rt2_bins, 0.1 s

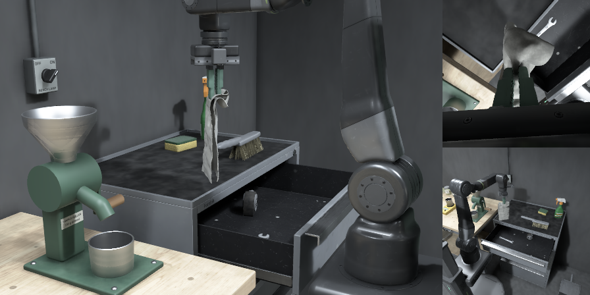R 507 -102 404, 1 1 -100, -70 -72 -1, 7. Camera -150 1022 598, 48 -84 -25, -87 -49 -1

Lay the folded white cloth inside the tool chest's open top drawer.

0 114 116 128 128 128 143 244
